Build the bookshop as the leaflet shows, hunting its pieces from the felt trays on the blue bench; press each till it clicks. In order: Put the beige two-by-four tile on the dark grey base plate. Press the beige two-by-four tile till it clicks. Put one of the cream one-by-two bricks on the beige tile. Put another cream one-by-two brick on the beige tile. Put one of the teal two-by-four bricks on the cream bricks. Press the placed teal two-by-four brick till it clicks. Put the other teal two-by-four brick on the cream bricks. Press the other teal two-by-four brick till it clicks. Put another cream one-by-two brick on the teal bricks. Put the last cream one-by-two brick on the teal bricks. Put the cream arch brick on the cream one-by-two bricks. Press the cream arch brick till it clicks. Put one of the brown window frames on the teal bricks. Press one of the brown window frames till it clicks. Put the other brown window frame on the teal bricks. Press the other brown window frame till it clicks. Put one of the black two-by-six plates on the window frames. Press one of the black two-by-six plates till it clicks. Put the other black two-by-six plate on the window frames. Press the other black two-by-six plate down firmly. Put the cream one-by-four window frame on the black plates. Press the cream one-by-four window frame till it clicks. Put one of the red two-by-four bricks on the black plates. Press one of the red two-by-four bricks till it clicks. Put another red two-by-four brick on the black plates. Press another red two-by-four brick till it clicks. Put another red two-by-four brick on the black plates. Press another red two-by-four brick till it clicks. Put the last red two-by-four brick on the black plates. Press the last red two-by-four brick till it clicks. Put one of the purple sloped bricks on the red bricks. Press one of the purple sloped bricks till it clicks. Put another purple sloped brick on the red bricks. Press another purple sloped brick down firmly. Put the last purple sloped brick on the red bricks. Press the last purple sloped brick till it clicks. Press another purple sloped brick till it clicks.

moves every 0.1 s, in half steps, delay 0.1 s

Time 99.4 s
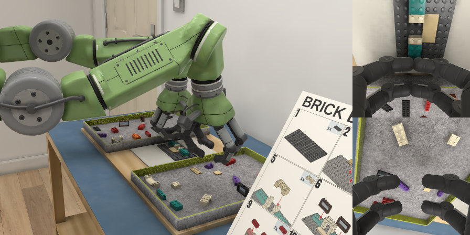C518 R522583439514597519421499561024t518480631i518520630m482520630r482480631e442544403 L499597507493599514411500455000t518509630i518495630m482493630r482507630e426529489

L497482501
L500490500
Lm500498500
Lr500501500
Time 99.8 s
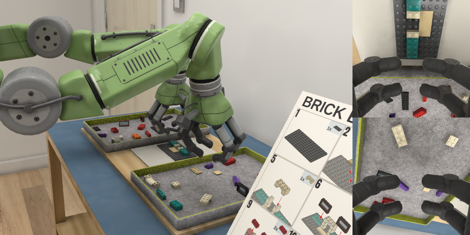C518 R521582439515597519421500562024t518480631i518520630m482520630r482480631e442544403 L498593507493599514411500455023t518520631i518480631m482481631r482519631e426527489

hold
hold
hold
hold
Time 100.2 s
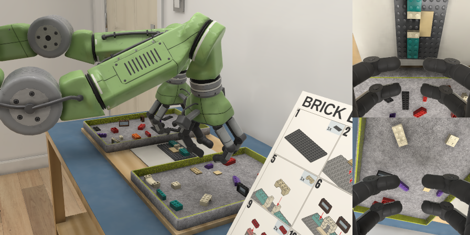C518 R521582439515597519421500561024t518480631i518520630m482520630r482480631e442544403 L498593507493599514411500455024t518520631i518480631m482480631r482520631e426527489

L489496503500514500500e488512501
L476490508500530500500
L460486513500550500500
L450484515500564500500
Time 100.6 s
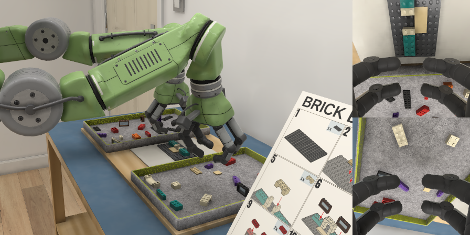C518 R522583439514597519421499561024t518480631i518520630m482520630r482480631e442544403 L496593507494599515407500464024t518520631i518480631m482480631r482520631e423529489

L444490516500574500500
L443492518502578501500
L443496518502580501500
L441500519502580501500
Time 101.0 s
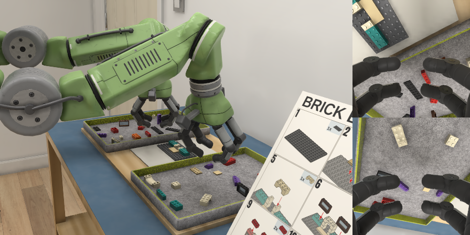C518 R521582439515597520421499561024t518480631i518520630m482520630r482480631e442544403 L486590510503599516401501512024t518520631i518480631m482480631r482520631e408535489

L442506517502580501500
L443510518502580501500
L444514516502576501500
L450516515502570501500
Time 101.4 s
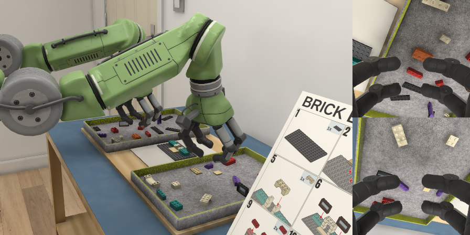C518 R521582439514597520421499561024t518480631i518520630m482520630r482480631e442544403 L475591514512598513423501564024t518520631i518480631m482480631r482520631e393540488

L460514513502556501500
L471510508500538500500
L485506503499520502500
hold
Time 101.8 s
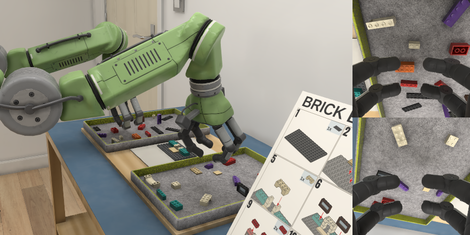C518 R521582439515597519421500561024t518480631i518520630m482520630r482480631e442544403 L467594517516598508454500589024t518520631i518480631m482480631r482520631e385544487

Le509548505
hold
L498502499
L497518501
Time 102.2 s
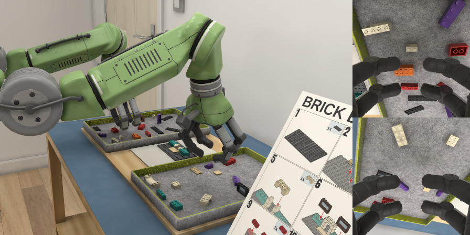C518 R522582439515597519421500561024t518480631i518520630m482520630r482480631e442544403 L466594517516599507457500590024t518520631i518480631m482480631r482520631e385544487

L497534501501498498500
L499536502
L500528500
L498516499
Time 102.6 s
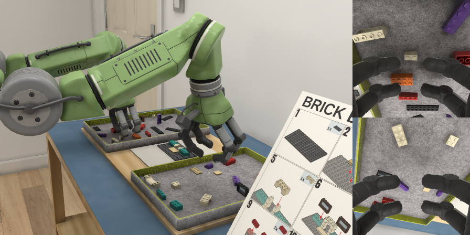C518 R521582439515597519421500561024t518480631i518520630m482520630r482480631e442544403 L467600517516598508456500590024t518520631i518480631m482480631r482520631e384546487

Le504518502
Le504514502
Lt500497500i500503500m500503500r500497500
Lt500494500i500505500m500505500r500495500
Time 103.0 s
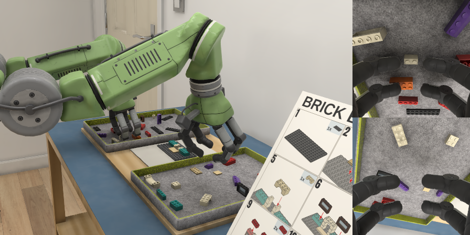C518 R521582439515597519421500561024t518480631i518520630m482520630r482480631e442544403 L466602517516598508456500590024t518520631i518480631m482480631r482520631e384548487

Li500505500m500505500
Lt500496500i500505500m500505500r500495500
Lt500497500i500505500m500505500r500495500
Li500505500m500505500r500495500
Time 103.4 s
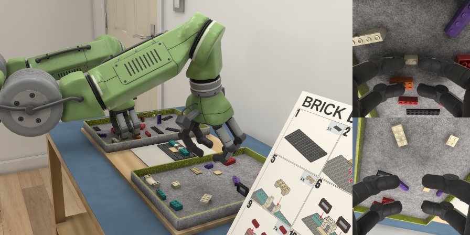C518 R521582439515597519421500561024t518480631i518520630m482520630r482480631e442544403 L466602517516598508456500590013t518514631i518485631m482485631r482515631e384548487

Lt500502500i500501500m500505500r500495500
Lm500505500r500495500
Li500500499m500505500r500495500
Lm500505500r500495500
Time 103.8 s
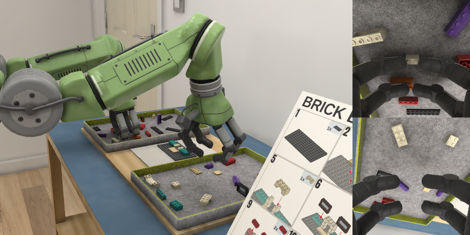C518 R521582439515597519421500561024t518480631i518520630m482520630r482480631e442544403 L466602517516598508456500590013t518515631i518487631m482491631r482509631e384548487

Lt500497499i500503499m500502499r500498499
Lt500494498i500507498m500505497r500496497
L498498499t500493497i500509496m500507495r500494495
L498494499t500496498i500506497m500505497r500496497
L498490499t500496498i500507497r500496498
